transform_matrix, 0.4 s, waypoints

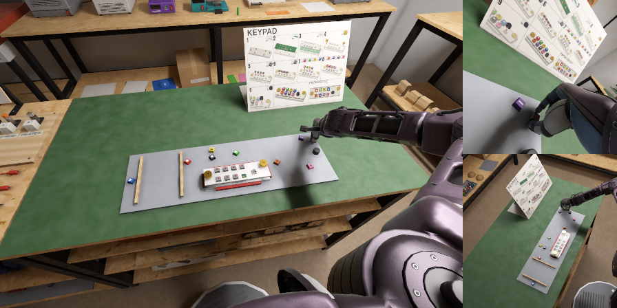R 457 -498 22, 4 -3 -100, 80 -60 5, 9, tips 13 24 105, 13 54 106, 6 37 62, -8 34 56, -18 33 50. Base. Head -24 52. Camera 119 -33 558, 57 -25 -78, -40 -92 0
matrix: 0.601 0.798 0.041 0.457 0.799 -0.600 -0.031 -0.498 0.000 0.051 -0.999 0.022; gripper: 0.009; thumb: 0.013 0.024 0.105; index: 0.013 0.054 0.106; middle: 0.006 0.037 0.062; ring: -0.008 0.034 0.056; little: -0.018 0.033 0.050
base: 0.000 0.000 0.000
head: -0.412 0.900

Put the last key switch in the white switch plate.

matrix: 0.601 0.798 0.041 0.458 0.799 -0.600 -0.032 -0.498 -0.001 0.052 -0.999 0.021; gripper: 0.000; thumb: 0.013 0.030 0.104; index: 0.013 0.050 0.105; middle: 0.005 0.037 0.062; ring: -0.008 0.033 0.056; little: -0.018 0.033 0.049
head: -0.410 0.901
